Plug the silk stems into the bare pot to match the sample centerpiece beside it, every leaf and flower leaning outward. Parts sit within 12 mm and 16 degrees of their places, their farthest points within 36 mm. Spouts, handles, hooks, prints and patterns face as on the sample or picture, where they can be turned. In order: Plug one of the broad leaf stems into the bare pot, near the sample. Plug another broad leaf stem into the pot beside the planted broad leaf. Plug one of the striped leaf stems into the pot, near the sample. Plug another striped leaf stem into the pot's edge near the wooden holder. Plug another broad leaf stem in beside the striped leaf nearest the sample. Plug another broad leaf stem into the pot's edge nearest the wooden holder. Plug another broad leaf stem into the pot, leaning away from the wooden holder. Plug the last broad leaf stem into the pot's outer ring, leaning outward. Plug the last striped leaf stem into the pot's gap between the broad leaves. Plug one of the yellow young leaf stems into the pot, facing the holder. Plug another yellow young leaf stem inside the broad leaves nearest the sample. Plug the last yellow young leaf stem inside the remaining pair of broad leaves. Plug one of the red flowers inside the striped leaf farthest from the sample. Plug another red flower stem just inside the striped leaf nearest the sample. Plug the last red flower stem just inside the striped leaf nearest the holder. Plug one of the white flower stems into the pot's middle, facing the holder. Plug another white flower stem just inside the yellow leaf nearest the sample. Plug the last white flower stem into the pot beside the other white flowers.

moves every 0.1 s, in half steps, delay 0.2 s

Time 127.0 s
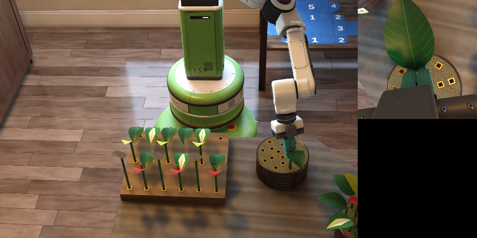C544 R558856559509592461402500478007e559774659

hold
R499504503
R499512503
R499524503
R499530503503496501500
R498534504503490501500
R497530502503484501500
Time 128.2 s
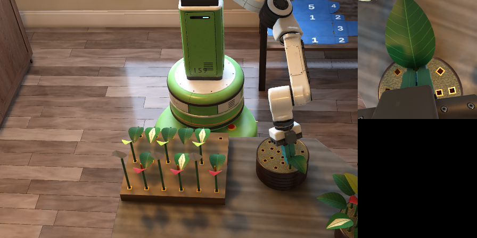C544 R559862559515592463407500463007e556776656

hold
R498506504503516501500
R498502504503528501510
R499500505503522501509
hold
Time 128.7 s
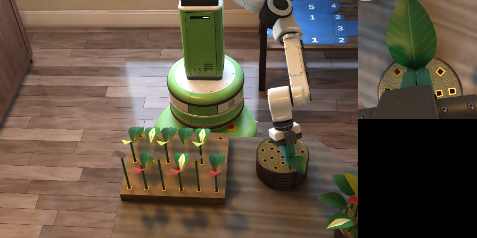C544 R559863559513592462406500467007e556776656

R498500504
hold
hold
R500498500
R500490504500506500500
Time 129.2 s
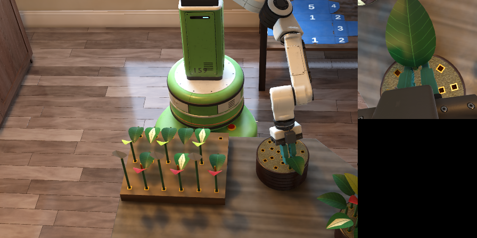C544 R558863559511592462404500473016e557777658

R498480508500510500500
R498470513500508500500
R496464514e519474517
R498456520
R492452523500500500506
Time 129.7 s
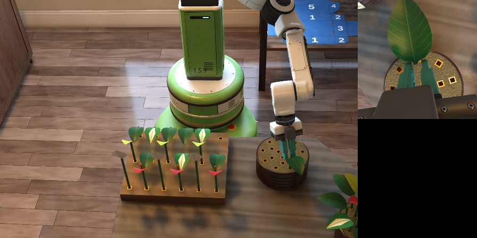C544 R558858561509592462402500478016e559775660

R477458527500504500500
R457470529501508502500
R438484533503510501500
R426494536503512501500e508492514
R415504537503514501500e505496509
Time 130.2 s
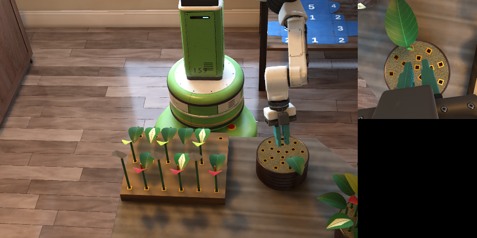C544 R551848568507592462402500482021e564769667

R409512539503516501500e499504503
R402520538503516501500e495514499
R399526537503516501500e489522493
R400534535503518501500e485526486
R404538530503518501500e482528480
